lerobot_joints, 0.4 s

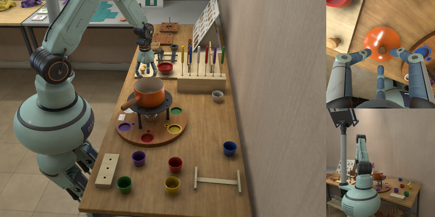R joints -49 34 111 -9 31 147, 292 356 90, 0 0 -100, 0 -100 0, 49, tips 0 -33 146, 28 16 146, -28 16 146. Torso joints 298. Base. Camera 518 -928 882, -9 78 -62, 100 9 -3
{"j1.pos": -49.1, "j2.pos": 33.9, "j3.pos": 110.9, "j4.pos": -9.1, "j5.pos": 31.2, "j6.pos": 146.9, "grip.pos": 35, "thumb_x.pos": 0.0, "thumb_y.pos": -32.8, "thumb_z.pos": 146.1, "index_x.pos": 28.3, "index_y.pos": 16.0, "index_z.pos": 146.2, "middle_x.pos": -28.0, "middle_y.pos": 16.4, "middle_z.pos": 146.0, "t1.pos": 298.1, "forward.pos": 0.0, "left.pos": 0.0, "turn_left.pos": 0.0}

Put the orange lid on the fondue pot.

{"j1.pos": -48.1, "j2.pos": 38.8, "j3.pos": 110.9, "j4.pos": -10.1, "j5.pos": 26.8, "j6.pos": 147.2, "grip.pos": 35, "thumb_x.pos": 0.0, "thumb_y.pos": -33.0, "thumb_z.pos": 146.1, "index_x.pos": 28.6, "index_y.pos": 16.1, "index_z.pos": 146.2, "middle_x.pos": -28.2, "middle_y.pos": 16.7, "middle_z.pos": 146.1, "t1.pos": 298.1, "forward.pos": 0.0, "left.pos": 0.0, "turn_left.pos": 0.0}
